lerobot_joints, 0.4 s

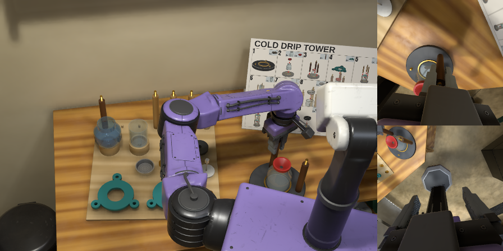R joints 146 42 69 122 101 104 -142, 342 -109 409, 0 0 -100, 0 -100 0, 94. L joints 84 28 83 78 -65 -95 130, 569 123 121, 0 1 -100, 78 -63 0, 19. Torso joints 814. Base. Camera -529 100 1377, 65 17 -74, 28 -96 2
{"right_j1.pos": 146.1, "right_j2.pos": 41.6, "right_j3.pos": 68.6, "right_j4.pos": 121.7, "right_j5.pos": 101.0, "right_j6.pos": 104.4, "right_j7.pos": -142.1, "right_grip.pos": 100, "left_j1.pos": 83.6, "left_j2.pos": 28.1, "left_j3.pos": 82.9, "left_j4.pos": 78.0, "left_j5.pos": -65.3, "left_j6.pos": -94.7, "left_j7.pos": 130.4, "left_grip.pos": 20, "t1.pos": 813.6, "forward.pos": 0.0, "left.pos": 0.0, "turn_left.pos": 0.0}

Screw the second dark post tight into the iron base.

{"right_j1.pos": 146.1, "right_j2.pos": 41.5, "right_j3.pos": 68.5, "right_j4.pos": 121.5, "right_j5.pos": 101.0, "right_j6.pos": 104.4, "right_j7.pos": -142.3, "right_grip.pos": 100, "left_j1.pos": 79.4, "left_j2.pos": 28.0, "left_j3.pos": 88.4, "left_j4.pos": 77.4, "left_j5.pos": -68.0, "left_j6.pos": -98.4, "left_j7.pos": 82.0, "left_grip.pos": 10, "t1.pos": 813.0, "forward.pos": 0.0, "left.pos": 0.0, "turn_left.pos": 0.0}
